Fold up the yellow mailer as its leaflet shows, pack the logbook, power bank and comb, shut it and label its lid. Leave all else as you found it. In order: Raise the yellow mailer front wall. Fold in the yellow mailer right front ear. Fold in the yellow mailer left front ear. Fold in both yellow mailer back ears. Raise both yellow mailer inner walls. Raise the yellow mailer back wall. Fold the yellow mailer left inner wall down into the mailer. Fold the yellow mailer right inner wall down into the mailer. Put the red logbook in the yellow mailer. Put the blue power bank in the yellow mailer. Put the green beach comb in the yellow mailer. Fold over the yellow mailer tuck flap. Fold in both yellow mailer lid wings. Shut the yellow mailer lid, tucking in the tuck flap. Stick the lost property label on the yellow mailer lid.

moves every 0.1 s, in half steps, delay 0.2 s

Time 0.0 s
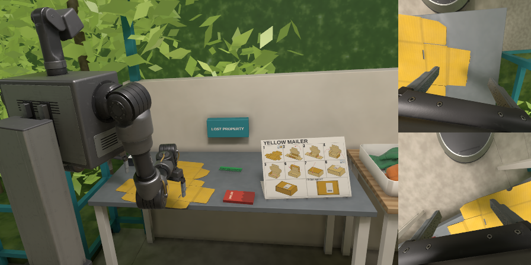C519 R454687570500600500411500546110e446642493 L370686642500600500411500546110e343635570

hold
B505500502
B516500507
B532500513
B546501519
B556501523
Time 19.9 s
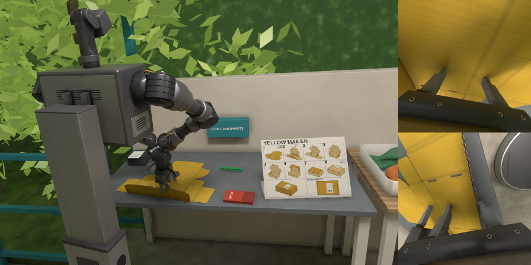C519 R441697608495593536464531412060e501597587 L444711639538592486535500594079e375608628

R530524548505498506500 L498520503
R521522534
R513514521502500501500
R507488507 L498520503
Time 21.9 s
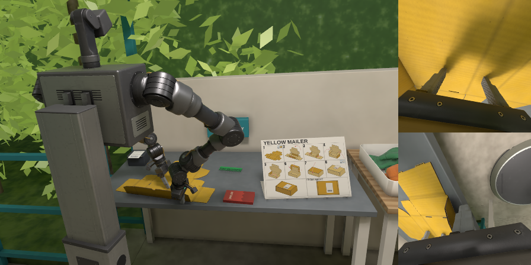C519 R463708584500593536465534413000e524609556 L444711639537592486535500594080e376608627

hold
hold
hold
R501502506
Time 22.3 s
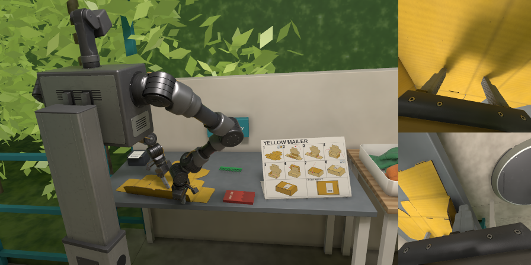C519 R463709585500593537465534413000e524609557 L444711639537592486535500594080e376608627

R503504507
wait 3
R512492525497500501500
R523484547492500502500
R526478569488498504500
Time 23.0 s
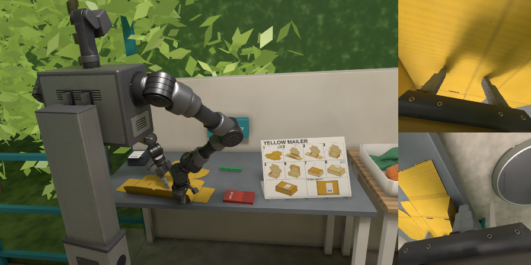C519 R464709586499593537465534413000e524609557 L444711639537592486535500594080e376608627

R517480570484498506500
R499480569481498506500e479470559
R479478566478500507500
R459480557480500508500
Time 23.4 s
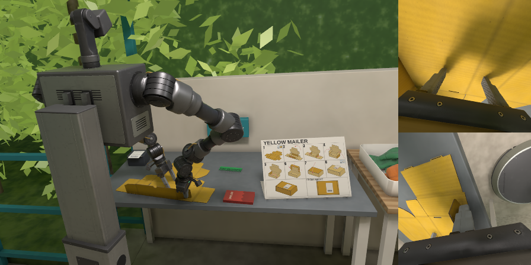C519 R467705595497595530465528410000e525605561 L444711639537592486535500594080e376608627

R443482544481500506500
R436490526484498506500
R435496514488498504500
R440508500489500505500
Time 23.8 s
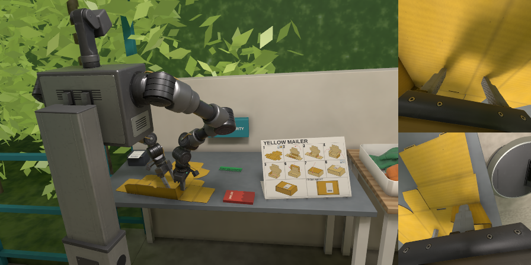C519 R461701606492598518464514408000e517601573 L444711639537592486535500594080e376608627

R444514490491500503500
R456518487493500503500
R470516491496498502500e474510509 L496518502
R498498518500500500500 L495502504
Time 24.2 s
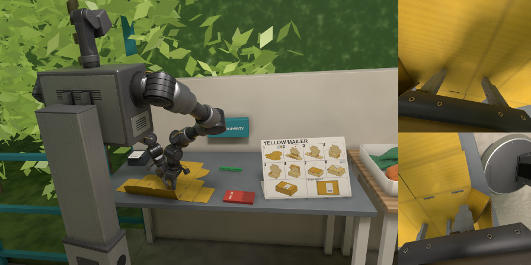C519 R449701606490599510465506407000e508604579 L444711639537592486535500594080e376608627

R527476550504500498500 L488482504502500501460
R541460571507500497500 L468450505502500501460
R536458578507500500540 L448418501500500500460
R510480584506500516540 L422416493502500504460e388458561
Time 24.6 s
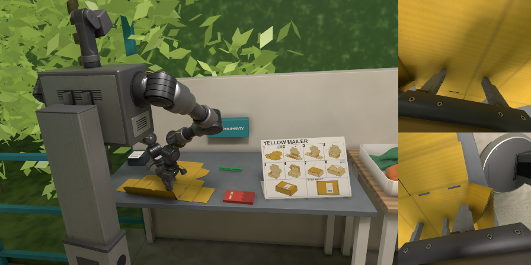C519 R447701609490599510465506407000e505603581 L443711639536592486535500594080e373608629

R484508591502498533540 L408432483505500506460e391462549
R473538588502498540540 L398454472509500511460
R474552577501498537540 L394466467511498512461
R483558546503498524540 L389472463513498513500
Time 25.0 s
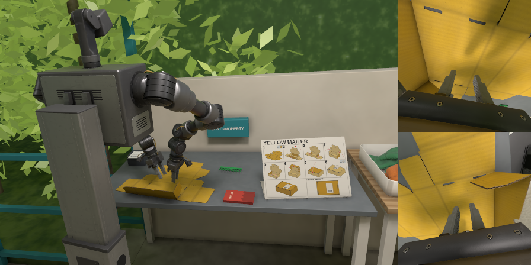C519 R450697625480597513465505407030e507599583 L430696638534593489535498594039e353601640

R491552520502500511531 L388474462513498513500
R497538501 L393480454513498513500
R499526497 L400484441514498512500e437494496
R501516498 L413494426514498507500e447506488
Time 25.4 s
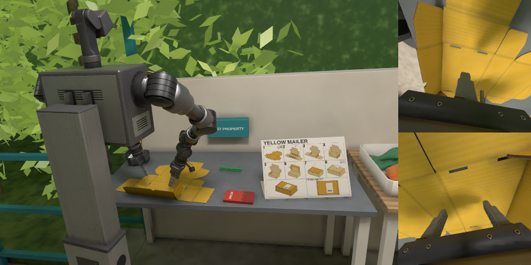C519 R447707636464592513465500406088e498605584 L410690632527596497534493594000e335598643

R501514498 L423500418515498506500
R501512498 L429512415517498504500
R501512498 L435520422519498501500
R503514499 L458542445518498498500
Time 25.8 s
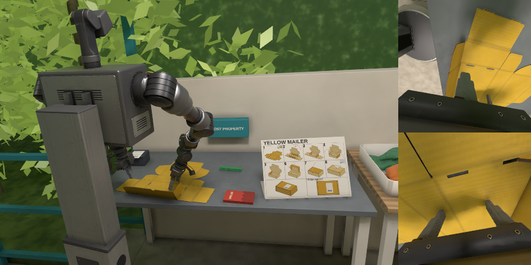C519 R447711635464592513465500406090e495607583 L392688619521597507533486593000e324598641

R503516499 L479560474519498496500e441554438
R504518498 L494574498518500495500e455548442
L502578528515500496500e482532466
L517576560511500495500
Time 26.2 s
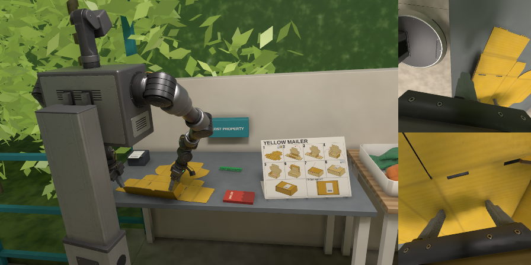C519 R447711635463592514465500406090e494608583 L383695607522596520532474591000e315608632

L527542574504500498500
L525504570497500501500
L528480562489500502500
L531478560482502505500e533474533
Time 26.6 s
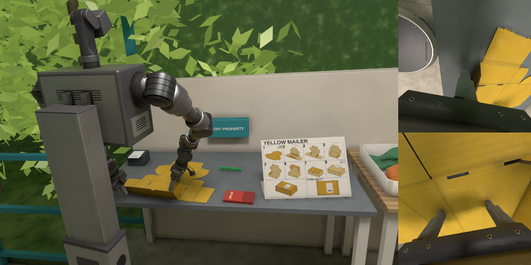C519 R447711635463592514465500406090e495608583 L384708615523593527531467589000e314613628

L544476552480502508500e556474538
L557476541480502508500e573478535
L568478517480500508500
L572480498481500506500
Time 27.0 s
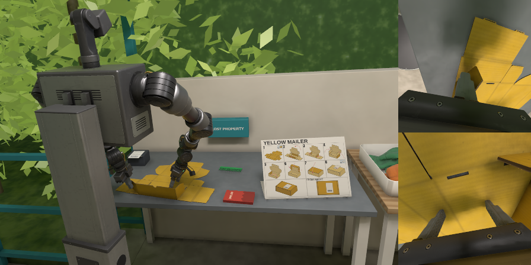C519 R447711635463592514465500406090e494608583 L390704626521596518533476591000e320608634

L567486480484500506500
L559496470487502505500
L550504462489502505500
L542510456491502503500
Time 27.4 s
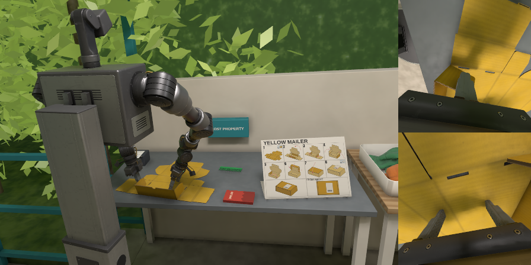C519 R447711635463592514465500406090e494608583 L402700627517598506534488593000e335607637

L527516458492500502500
L518516466494500501500
L513500506500500500500
L512478550506500499500e505476521
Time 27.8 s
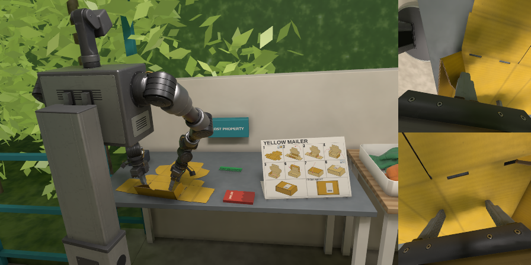C519 R447711635463592514465500406090e494608583 L410702619514599500535495594000e345610635

L514460582507498497500e500460532
L516458583507498497500e501458530
L513470560
L507486529
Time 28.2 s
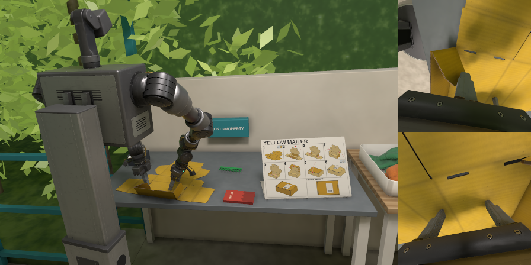C519 R447711635463592514465500406090e494608583 L413699624515599502534493594000e346607637

hold
hold
hold
hold
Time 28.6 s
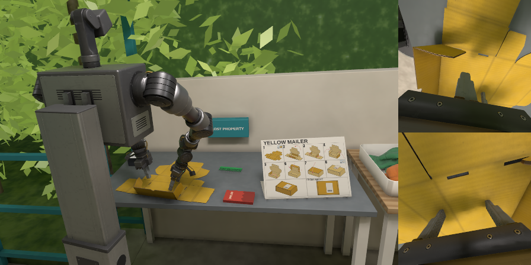C519 R447711635463592514465500406090e494608583 L414695632516599504534491594000e347603640

hold
L502504504
hold
hold
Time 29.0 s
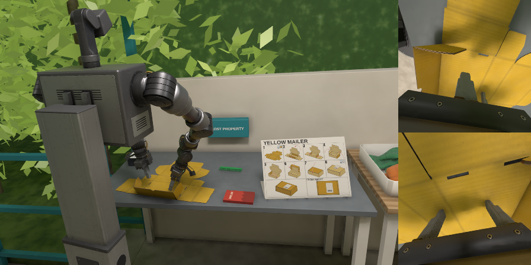C519 R447711635463592514465500406090e494608583 L414695632516599504534491594000e347603640

hold
R506478499498504499500 L499500523494480501536
R509442501497510498460e550464505 L498500542487458501500
R524432507491530499460 L494498554484444501500
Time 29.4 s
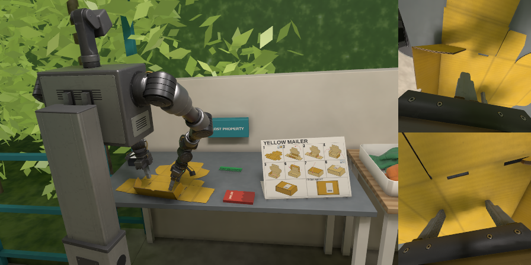C519 R447711635463592514465500406090e494608583 L414695632516599504534491594000e347603639

R543458505485548497460 L493500549484442501500
R557486502481560496464 L489502548486442503500
R557498505481562496500 L484506548489442502500
R559504506481564496500 L482510548491442503500
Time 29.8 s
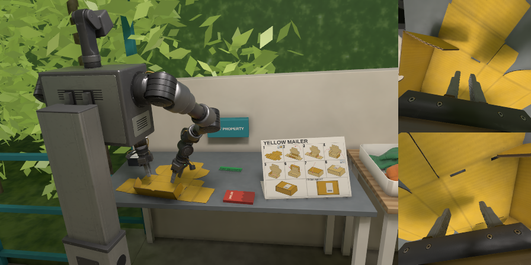C519 R451702636467593515449496414057e503603583 L414695641514599500503500600028e346603640

R559504506481564496500 L478514550491442503500
R559504506481562496500 L479516549491442503500
R560502505482562498500 L477516547492442502500
R557502505482562498500 L478514546493442503500
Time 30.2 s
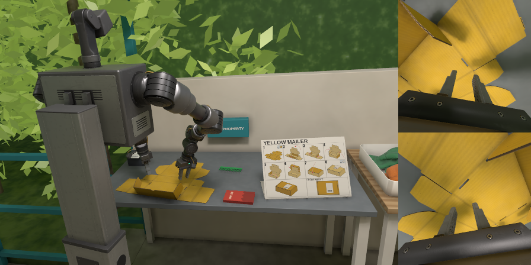C519 R463702637475596515418488444036e506604580 L410696650513599498464507593036e346604639

R557502502481562496500 L476514546493442503500
R554502503481562496500 L478514546492444504500
R558504503481562496500 L476518546491442503500
R558512503482562498500 L478524546491444503500
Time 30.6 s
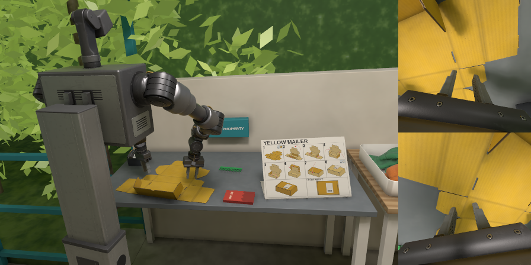C519 R474702638483598512402485484036e506604580 L406699659512599497431511572036e347606638

R552520502482558498500 L481534542493448503500
R533534501488538499500 L489540526496468502500
R514540500494516498500 L495540511500486500500
R503530499 L499528502
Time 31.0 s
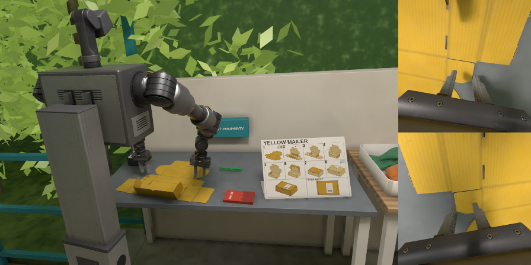C519 R485704638488599505405487527036e501604582 L402704668511599495409513540036e353606637

R500512500501500498500
hold
hold
hold
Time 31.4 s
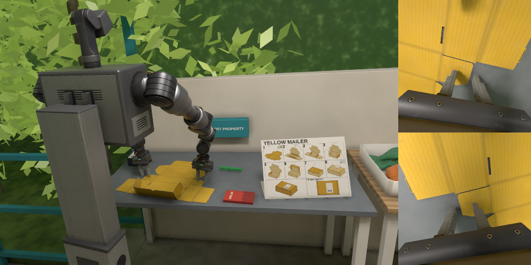C519 R487710638488599503407488534036e493605586 L401710670512599495407513535036e358607635

hold
R497500501
R497498498 L497500498
R498498496
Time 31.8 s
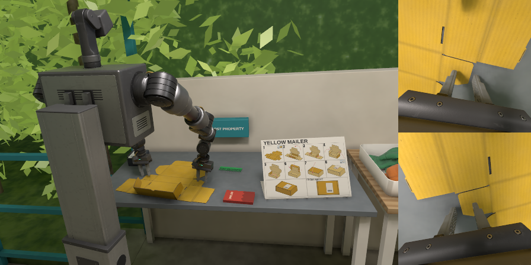C519 R487710638488599504407488534036e494605585 L401709670512599496407513535036e358607635

hold
hold
hold
hold
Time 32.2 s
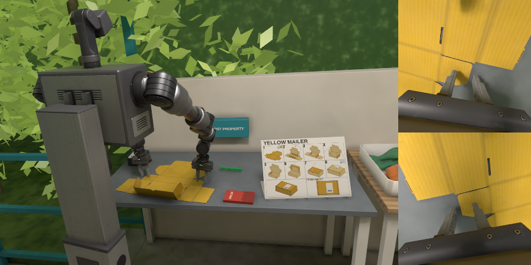C519 R487709638489599504407488534036e495606585 L401709669512599496407512535036e357608635

R496508502500502500500 L503508502
R492514504 L506514502
R491516503 L506516502
R493512503 L504512501
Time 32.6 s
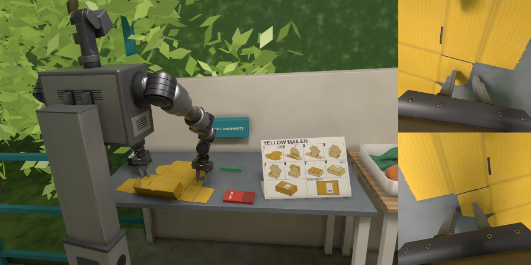C519 R486710638488599504407488535036e494606585 L401710670512599495407513535036e358608635

R493506503 L506506499
R491502503 L511502495
R487502505 L513502495
R487502505 L512502496499500502500
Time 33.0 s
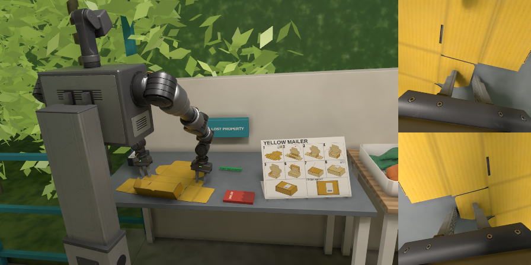C519 R485712639489599504407488535036e487606587 L402712670512599496407512535036e364607633

R484498506 L515496496
R481492506 L519490494
R481482506 L519482494
R480474508 L520476492
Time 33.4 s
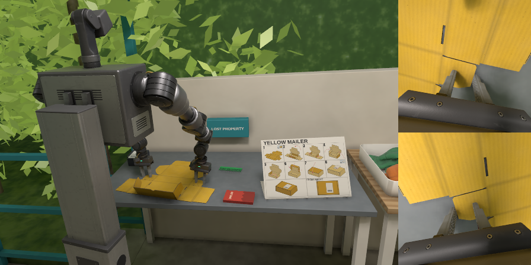C519 R484712639490599503407490536037e486606588 L403712669509599496407510535038e367607633

R478468507e532502485 L521470490
R476468507e528502488 L524468490
R473468508e525502488 L527470489
R474472509 L524472490498502492500
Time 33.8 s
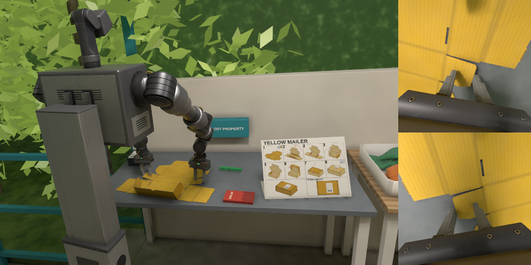C519 R484707639491600503407491536038e492605586 L404707669508600496407509535038e362606635

R488482504505500513500 L511482495496502485500
R507496497509500523500 L492498502491500477500e453502509
R520524492511500530500 L478526507489500470500
R528544490510500531500 L473542511489500470500
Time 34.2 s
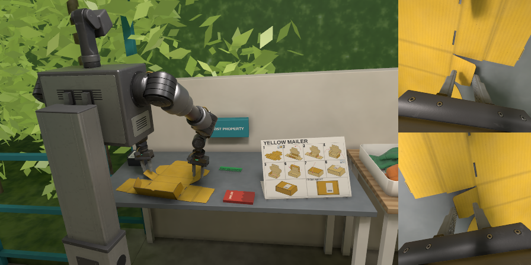C519 R482702640487599505407486535036e497605584 L406702669513599495407514535036e357605637

R515544493509500526500 L485542504491500474500
R500524500508500520500 L500526500494500481500
R487508505 L512510496496500488500
R484500506502500504500 L516500494
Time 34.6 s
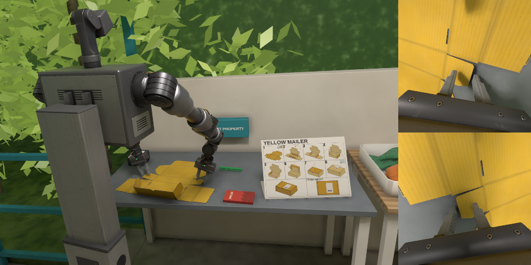C519 R485709638469595511412467534036e498607582 L402709670530595488412533533036e355607636

R481490506502500501500 L520488492
R476478507502500504500 L524478490499500497500
R462462513 L537462484
R449450518 L550450481
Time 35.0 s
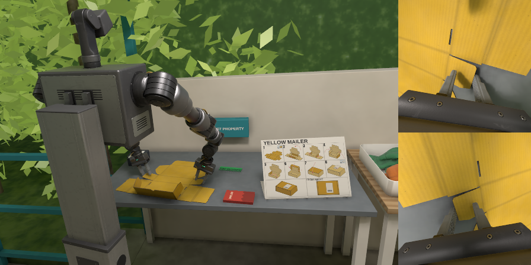C519 R484709639467594512413465534037e495607583 L404709669533594487412535533037e357607635

R440450520501500503500 L556450478498500496500
R435456524501500506500 L562456477498500496500
R431472523502500508500 L569472474497500493500
R434486525503500509500 L569486474497500491500
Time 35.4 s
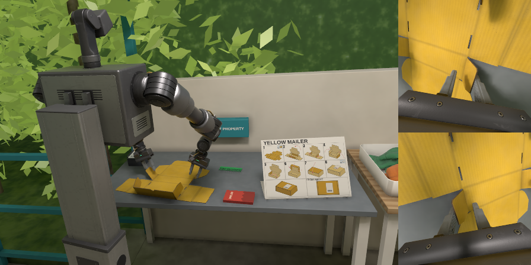C519 R474700643465593513413463533036e501608579 L413700666535593486413538533036e351607636

R436506522503500509500 L565506476495500489500
R438520523505500511500 L562520477495500489500
R446534519503500509500 L552534480497500491500
R457540517 L541540482
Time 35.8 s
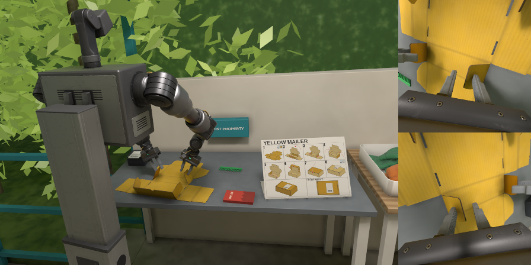C519 R461698647459590515416457532036e495608582 L426698661540590484416543532036e357608635

R472534512502502501500e415478539 L527538485499500497500
R487522505501500498500e455488516 L513526492
R498506496499500497500e516502494 L506508492501500503500e526496491
R504486498498500496500e544500489 L501482503503500507500e471508504
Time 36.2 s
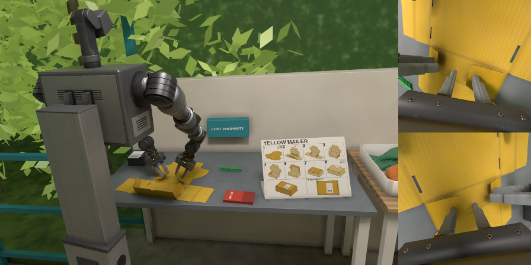C519 R454705651457589517417453532036e478605591 L433705657544588483417547531036e372607630

R507474497497500493500e556500485 L497470508504500508500
R506470499497500491500e545500487 L490466510504500508500
R503470499497500491500e536498490 L492470504503500507500
R503470499497500493500 L494470501502500508500
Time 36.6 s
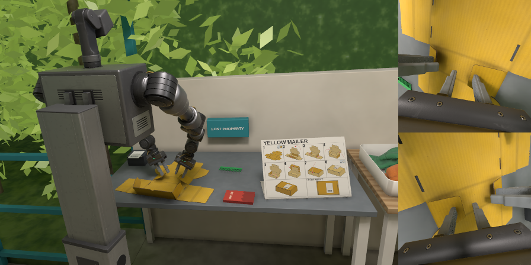C519 R454703650459590515416457532036e484606589 L433703658540590485416543532036e371608630

R507470497496500492500 L496470499503500509500
R522454481494500484500 L474456499506500516500
R546438461489500473500 L440440500509500526500
R562440434489498470500e586480474 L408440493511500530500
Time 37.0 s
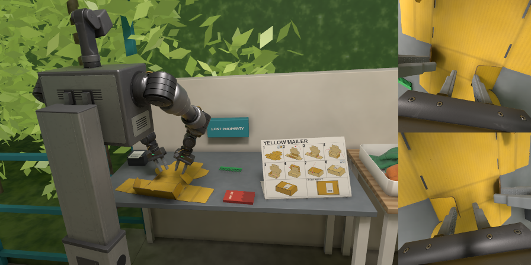C519 R455697650465593513413463533036e490605587 L432696658535593487413537533036e365609632

R565456419489498473514e581484466 L396456482511500527514e422494519
R567482405490500479500e579498452 L387482474507500522500e412488519
R568498404494500484500 L387498471505500518500e407476523
R576516407495500489500 L383514476503500514500e403472521
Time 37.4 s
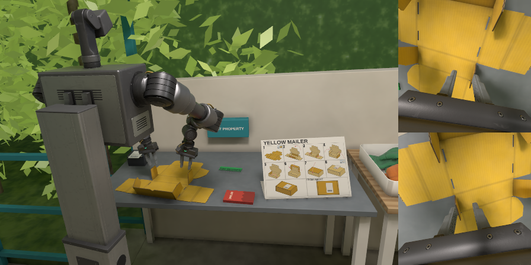C519 R467686637483598507408481535036e504602582 L415686657518598494408519535041e351609635

R579522416496500492500 L386522485e405466518
R585528422496500495500 L385528494499500504500e406474506
R581528427498500496500 L387530498499500504500e411486492
R571526439 L406524499
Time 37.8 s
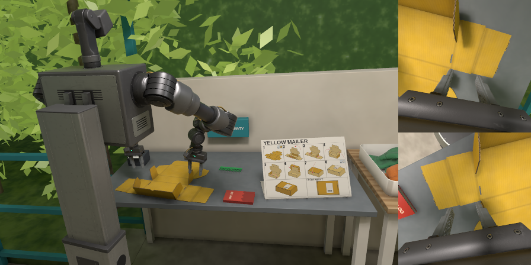C519 R481689620490599504407489536050e518603570 L393689653510599497407511535050e333604639

R553520454498500499500 L431518499501500503500
R529510476 L462510498
R512504489
hold
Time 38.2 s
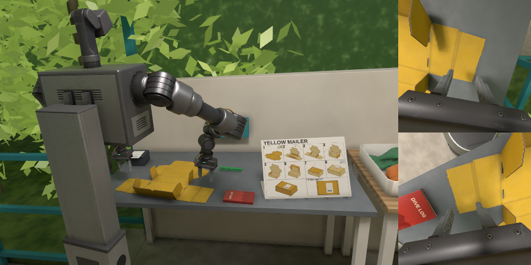C519 R494693609492600503407491535050e527604558 L376693653508600497407509535050e318602637

hold
L500500500
R498510499 L498510499
R497540493 L493538495500502500500
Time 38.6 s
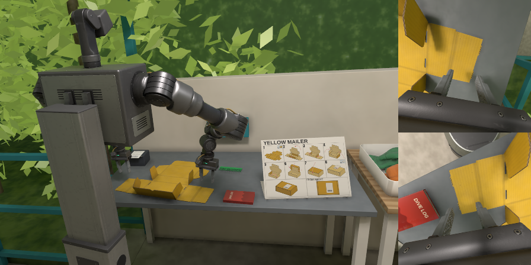C519 R494694608492600503407491535050e528604557 L375694653508600497407509535050e316602637

R495568487 L487568491
R493580485501500498500 L485582490
R493572488 L487572491
R493550493 L497550493
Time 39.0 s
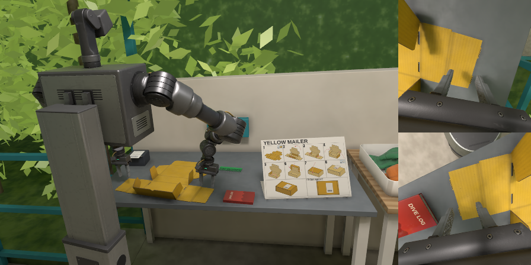C519 R494702607491600502407491535050e526607556 L374702652508600496407509536050e317605635

R494530498 L501528496
R494514501 L507516497
R494510501 L507510497
R493504503 L509504497
